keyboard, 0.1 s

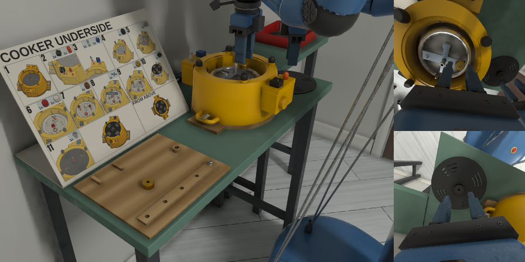R 298 446 1117, 0 100 0, -12 0 -99, 42. L 129 384 981, 0 100 0, 55 0 83, 32. Base. Camera 520, 0 54 84, 100 0 0

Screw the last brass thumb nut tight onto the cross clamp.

L> a9 r6 s15 q3
